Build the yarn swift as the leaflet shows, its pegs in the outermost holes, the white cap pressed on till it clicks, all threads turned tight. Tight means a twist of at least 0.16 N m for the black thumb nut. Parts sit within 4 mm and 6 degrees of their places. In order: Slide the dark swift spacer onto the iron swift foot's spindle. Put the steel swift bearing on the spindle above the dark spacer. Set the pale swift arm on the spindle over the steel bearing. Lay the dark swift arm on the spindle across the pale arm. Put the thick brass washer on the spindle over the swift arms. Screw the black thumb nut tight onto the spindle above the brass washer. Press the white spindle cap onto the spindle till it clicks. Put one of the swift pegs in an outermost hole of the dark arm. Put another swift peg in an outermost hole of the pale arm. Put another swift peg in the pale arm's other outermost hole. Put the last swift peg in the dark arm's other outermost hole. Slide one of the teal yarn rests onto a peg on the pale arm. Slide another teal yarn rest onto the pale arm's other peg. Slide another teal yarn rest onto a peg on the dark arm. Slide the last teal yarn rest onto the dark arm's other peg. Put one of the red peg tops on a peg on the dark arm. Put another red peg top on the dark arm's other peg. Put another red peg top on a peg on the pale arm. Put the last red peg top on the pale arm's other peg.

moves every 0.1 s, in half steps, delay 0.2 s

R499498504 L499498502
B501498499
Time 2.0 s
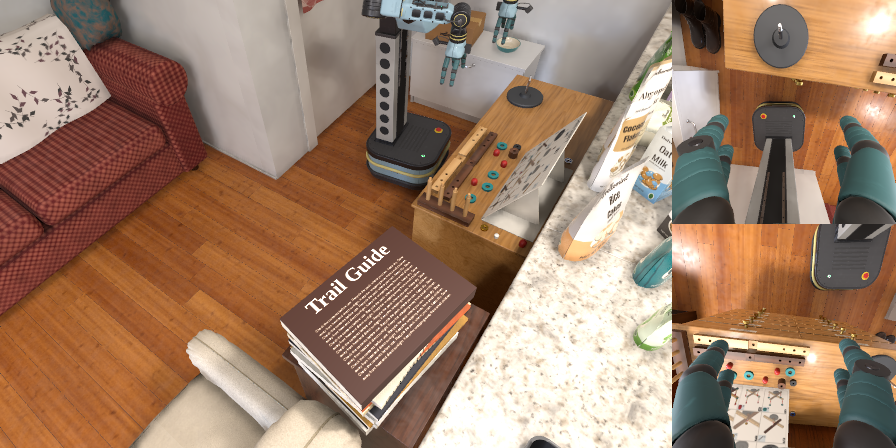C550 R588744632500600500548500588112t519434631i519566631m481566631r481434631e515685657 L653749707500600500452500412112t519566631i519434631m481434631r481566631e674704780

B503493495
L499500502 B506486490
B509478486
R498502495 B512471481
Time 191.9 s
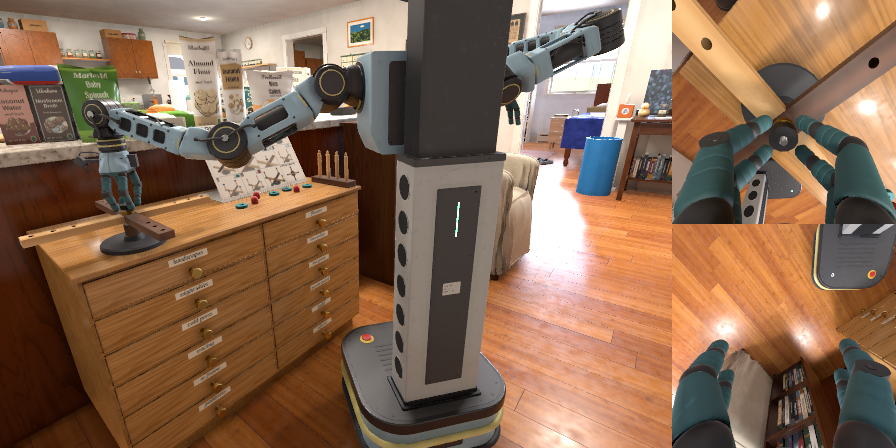C520 R645528580500600500402500479112t519434631i519566631m481566631r481434631e675469510 L365562469501600500486500599023t519520630i519480631m481480631r481520631e438528464

Lt500497500i500505500m500504500r500496500
Lt500497500m500504500r500496500
Lt500497500i500505500m500504500r500496500
Lt500497501i500501500m500504500r500496500
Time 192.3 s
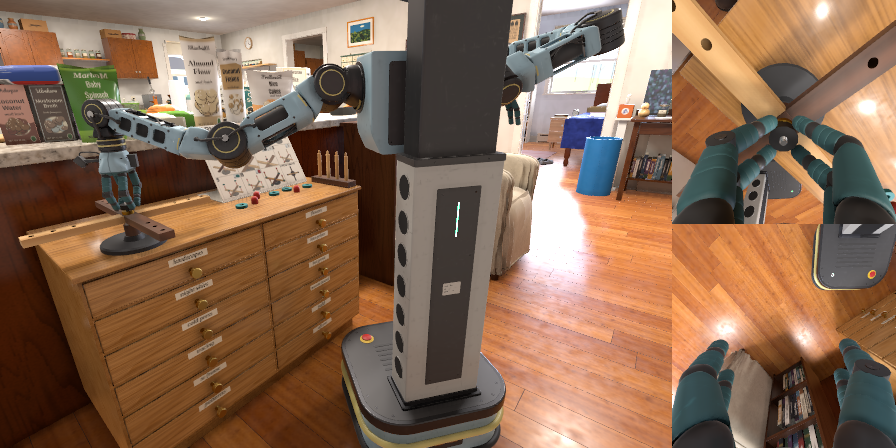C520 R645528580500600500402500479112t519434631i519566631m481566631r481434631e675469510 L365562469501600500486500599012t518515630i519487631m481485631r481515631e438528464

Lt500497501i500499500m500504501r500496501
Lt500501500m500499500r500496500
Lr500495500
Lt500495498i500507497m500507497r500495497
Lt500489497i500515494m500515494r500487494
Lt500487495i500518492m500519492r500484491
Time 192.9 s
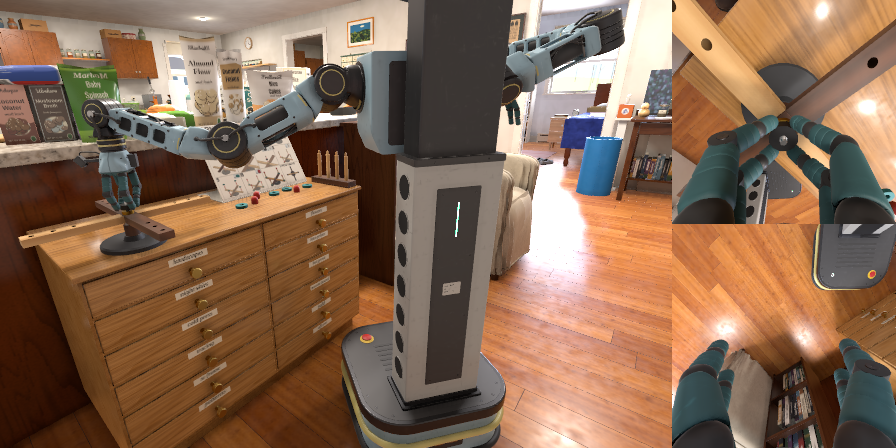C520 R645528580500600500402500479112t519434631i519566631m481566631r481434631e675469510 L365562469501600500486500599012t518514631i519486631m481486631r481510632e438528464

Lt500490496i500516493m500516493r500485493
L502498499500524500500r500486493
L501498498500566500500
L501498498500602500500
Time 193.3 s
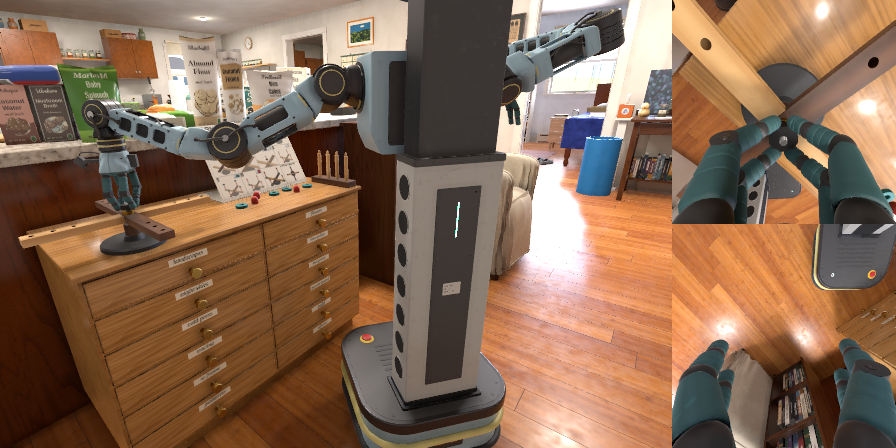C520 R645528580500600500402500479112t519434631i519566631m481566631r481434631e675469510 L365562469501600500487500599005t519511630i519489630m481490630r481508630e438528464

L501498498502620501500t500490496i500516493m500515493r500485493e502486478
L501498498502626499500t500489495i500518492m500517492r500483492
L501498498502628499500t499487494i500520490m500519490r500481490
L500498500502628499500i500521490m500520490r500480489
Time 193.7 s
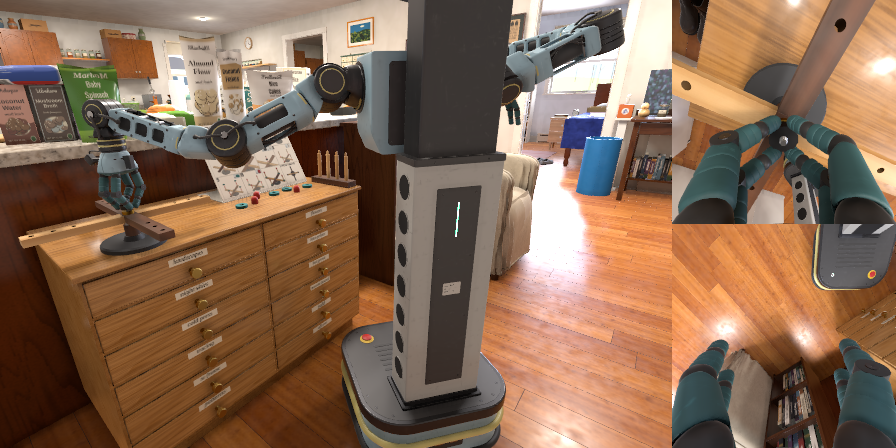C520 R645528580500600500402500479112t519434631i519566631m481566631r481434631e675469510 L365562469501600500547500588005t519510630i519489630m481490630r481508630e439526461

L500498500502628501500t499487494
L500498500502628501500
L500498500502626501500e501482482
L502498501501626498500
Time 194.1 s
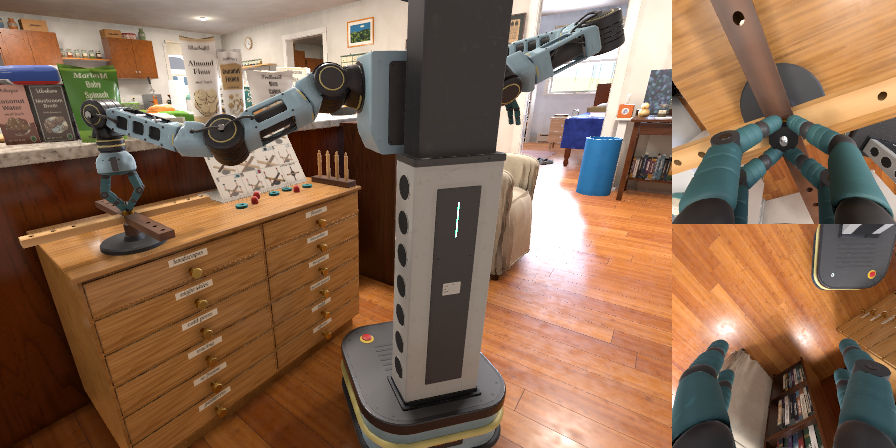C520 R645528580500600500402500479112t519434631i519566631m481566631r481434631e675469510 L365562469501600500596499528003t519510630i519490630m481493629r481507630e439524458

L502496501500626500500
L502496501500628500500
L502496501502628499500
L502496501502628499500
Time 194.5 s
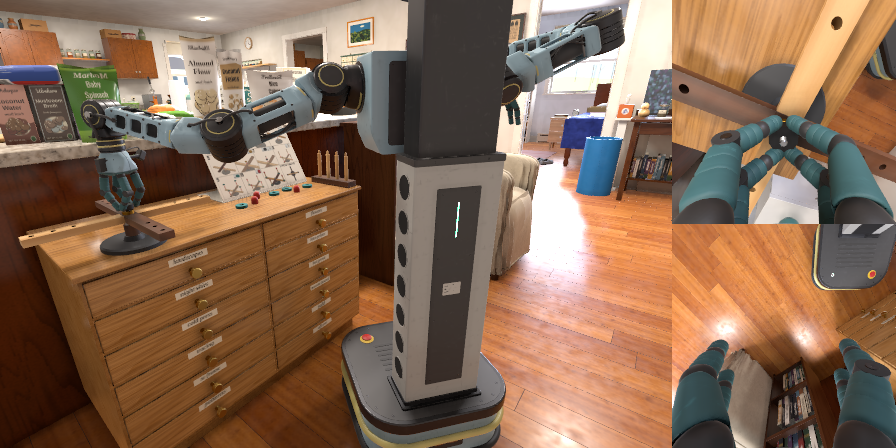C520 R645528580500600500402500479112t519434631i519566631m481566631r481434631e675469510 L365563469501600500587499451003t519510630i519491630m481493629r481507630e439521455

L502496501502626499500
L502496501500626500500
L502496499500628500500
L502496499500628500500e501484488
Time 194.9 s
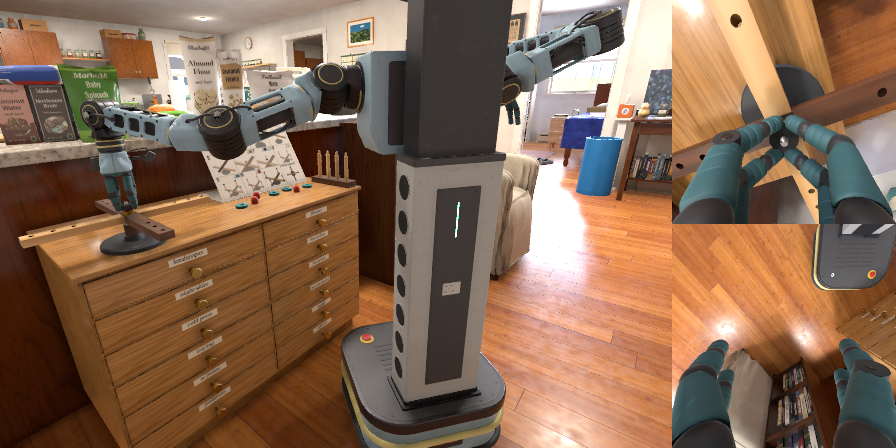C520 R645528580500600500402500479112t519434631i519566631m481566631r481434631e675469510 L365563469502600500525499403000t519508629i519492630m481493629r481507630e439519454

L502496499502628501500
L502496499502626501500
L502496499502626501500
L502496499500626500500
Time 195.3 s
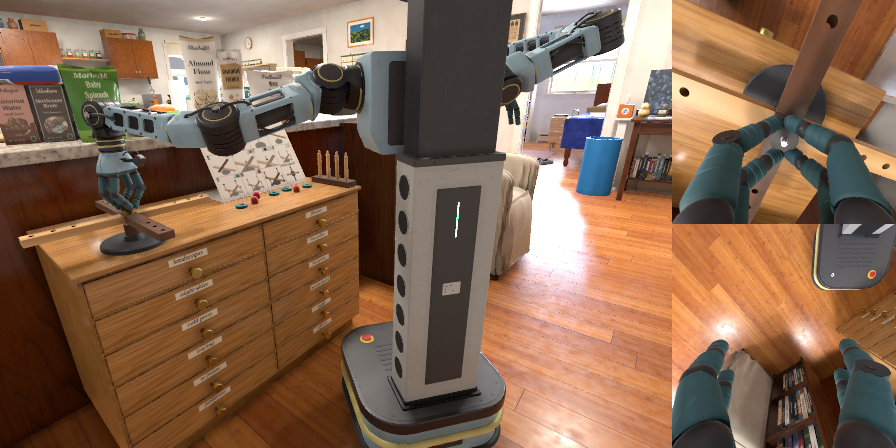C520 R645528580500600500402500479112t519434631i519566631m481566631r481434631e675469510 L365563469501600499448500415000t519507629i519492630m481493629r481507630e439517452

L502496499500628500500
L502496499500604500500
L502496499500562500500
hold
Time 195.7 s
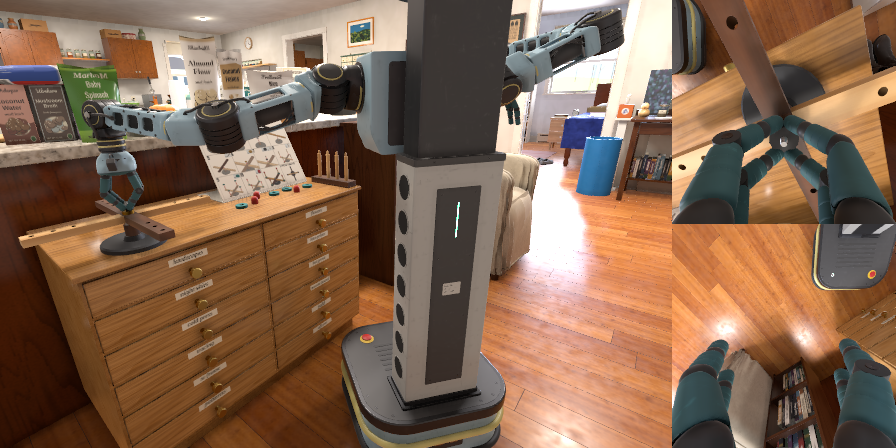C520 R645528580500600500402500479112t519434631i519566631m481566631r481434631e675469510 L365563469501600499403501477000t519507629i519492630m481493629r481507630e439515451

hold
hold
hold
Lt499492496i500516491m500515492r500484491
